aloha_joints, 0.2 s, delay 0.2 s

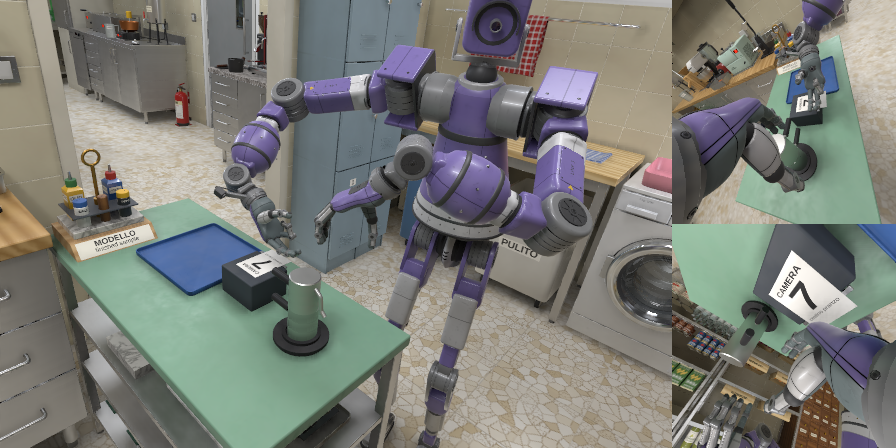R joints 71 74 -95 83 -16 61 -115, 402 -262 994, 19 96 21, -2 22 -98, 80, tips 15 -1 125, 23 94 125, 6 94 125, -10 40 66. L joints 74 16 -61 99 65 -75 -1, 434 -95 1058, -2 0 -100, -32 95 0, 84, tips 15 3 124, 21 -96 125, 4 -96 126, -12 -97 122. Torso joints 517. Base. Camera 1134 267 1486, -78 -44 -45, -52 85 8
[1.297, 0.285, -1.064, 1.721, 1.143, -1.310, -0.011, 0.87, 0.015, 0.003, 0.124, 0.021, -0.096, 0.125, 0.004, -0.096, 0.126, -0.012, -0.097, 0.122, 1.240, 1.288, -1.655, 1.441, -0.272, 1.058, -2.009, 0.83, 0.015, -0.001, 0.125, 0.023, 0.094, 0.125, 0.006, 0.094, 0.125, -0.010, 0.040, 0.066, 0.517, 0.000, 0.000, 0.000]

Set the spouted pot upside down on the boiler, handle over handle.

[1.291, 0.307, -1.058, 1.762, 1.151, -1.326, 0.007, 0.87, 0.015, 0.003, 0.124, 0.021, -0.096, 0.126, 0.004, -0.096, 0.126, -0.012, -0.097, 0.122, 1.240, 1.289, -1.655, 1.442, -0.273, 1.058, -2.008, 0.84, 0.015, -0.001, 0.125, 0.023, 0.094, 0.125, 0.006, 0.095, 0.125, -0.010, 0.040, 0.065, 0.517, 0.000, 0.000, 0.000]
